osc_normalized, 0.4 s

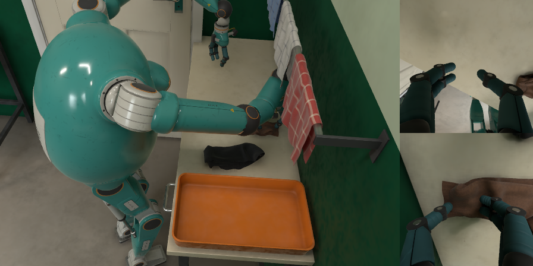R 576 -121 800, 0 1 -100, -88 48 0, 50, tips 0 -35 146, 12 32 146, -12 32 146. L 532 237 890, 1 -1 -100, 5 -100 1, 40, tips 0 29 145, 12 -28 147, -12 -28 147. Base. Camera -131 -856 1760, 33 61 -72, 90 -44 4

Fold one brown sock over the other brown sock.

[0.024, -0.011, 0.000, 0.000, 0.000, 0.000, 0.87, 0.000, 0.145, -0.032, 0.000, -0.126, -0.028, 0.000, -0.122, -0.029, 0.000, 0.000, 0.000, 0.000, 0.000, 0.000, 0.37, 0.000, 0.000, 0.000, 0.000, 0.000, 0.000, 0.000, 0.000, 0.000, 0.000, 0.000, 0.000]
